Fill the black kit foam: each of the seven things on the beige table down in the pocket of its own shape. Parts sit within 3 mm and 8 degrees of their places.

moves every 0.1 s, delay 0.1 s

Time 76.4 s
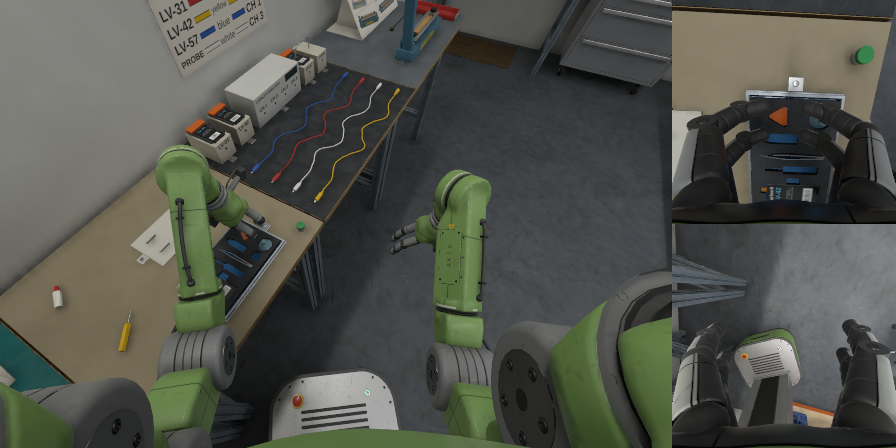C558 R557668338497600508599504485126t518426647i518574647m482574647r482426647e550629260 L446650348512596524589500454041t518529638i518472639m482470639r482530639e447628266

L548487505527479491500m500497500r500503500
L549496505529478492500
L546506504527480494500t500501501
L540513503524483497500r500499500
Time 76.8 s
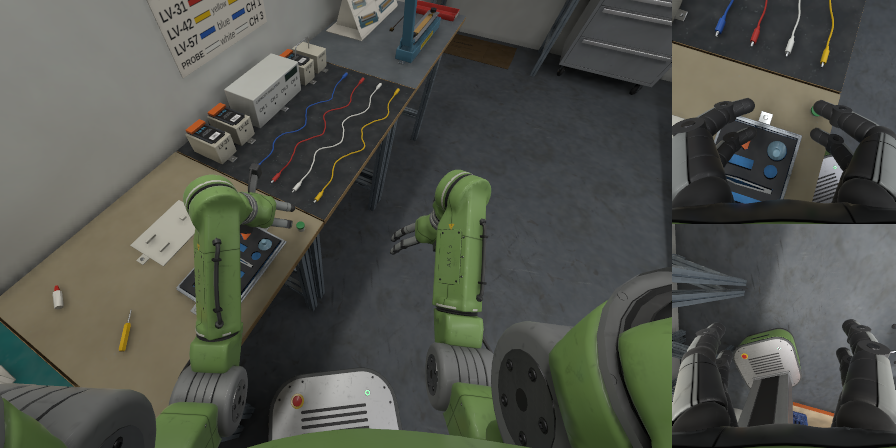C557 R557668338497600508599504485126t518426647i518574647m482574647r482426647e550629260 L464644351510580559598501482062t518539639i518461640m482460640r482540640e451637251

L529518502518489499500m500501500
L519520501512493500500
L510517500507497500500
L504512499
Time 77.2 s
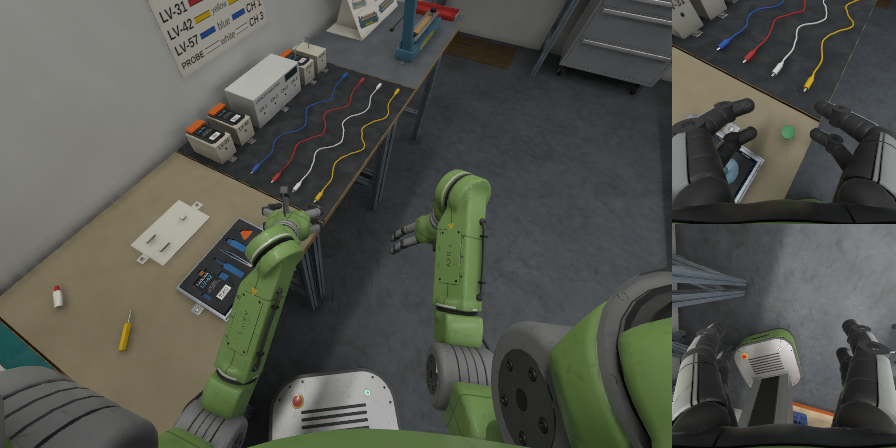C557 R557668338497600508599504485126t518426647i518574647m482574647r482426647e550629260 L476650353499562578600500500063t518540641i518461640m482460640r482540640e450642239

L501507499
L500503499
hold
hold
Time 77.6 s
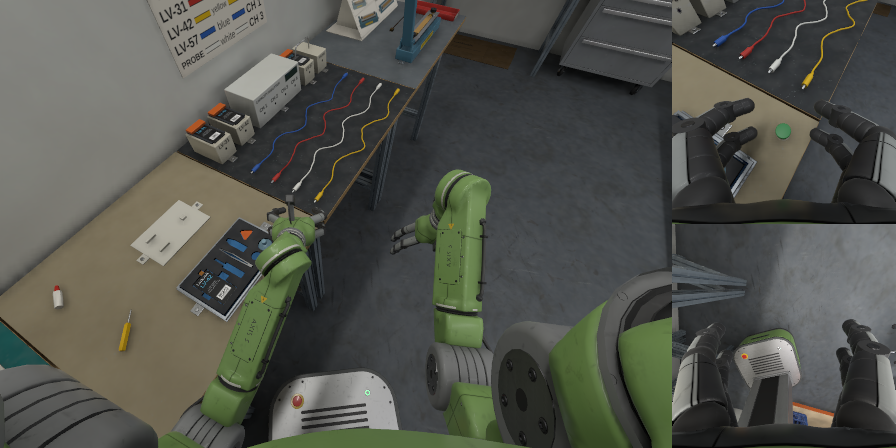C557 R557668338497600508599504485126t518426647i518574647m482574647r482426647e550629260 L478653354499560580600500501063t518540641i518461640m482461640r482540640e449642237

hold
hold
L499500499
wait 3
L499503501500499500500
L499506502
L500507502
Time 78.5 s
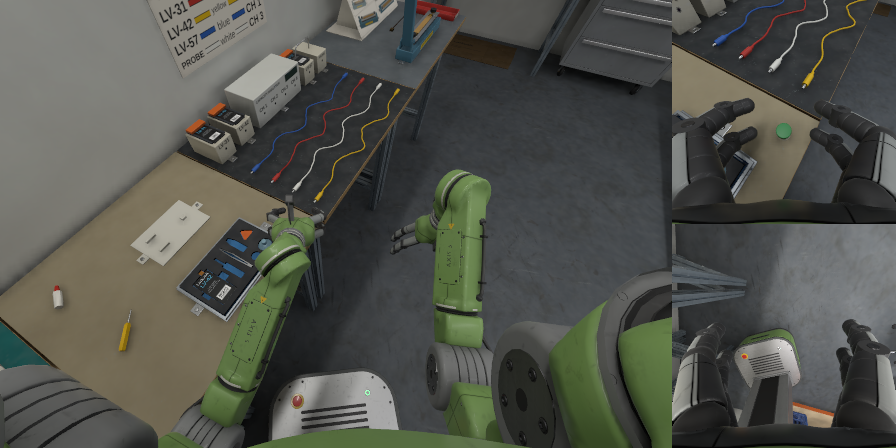C557 R557668338497600508599504485126t518426647i518574647m482574647r482426647e550629260 L477654354499560580600500501063t518540641i518461640m482461640r482540640e449642237

L500506501
L500506500
L499505500
L500503499
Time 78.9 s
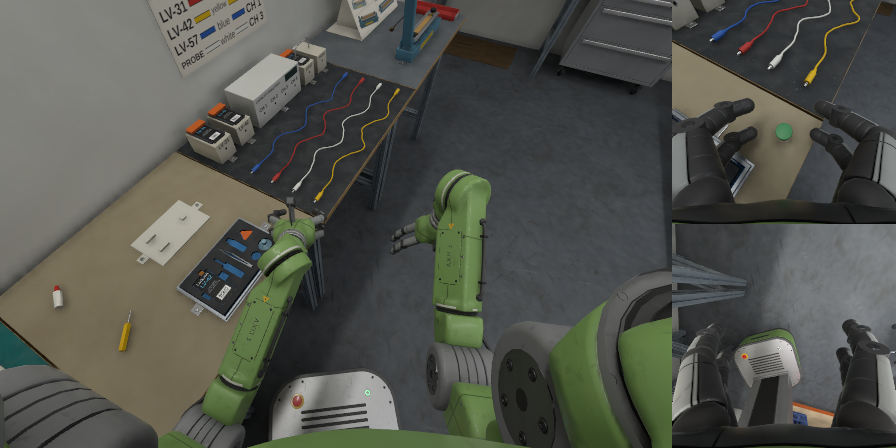C557 R557668338497600508599504485126t518426647i518574647m482574647r482426647e550629260 L477657355498560580600500502063t518540641i518461640m482461640r482540640e449643237

L500502499
hold
hold
hold
